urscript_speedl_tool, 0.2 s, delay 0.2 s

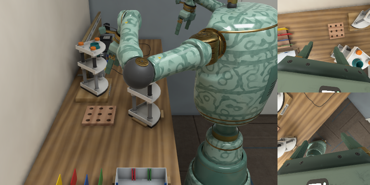R 239 512 1664, -22 96 16, 57 0 82, 110. L -113 485 1099, -36 92 15, 38 -1 93, 70. Base. Camera 850, -1 48 88, 100 2 0

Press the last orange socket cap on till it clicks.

speedl(in_tool([0.000, 0.000, 0.000, 0.00, 0.00, 0.00]), a=5) # right
rq_move(0) # right
speedl(in_tool([0.000, 0.000, 0.000, 0.00, 0.00, 0.00]), a=5) # left
rq_move(92) # left
set_base([0.000, 0.000, 0.00])
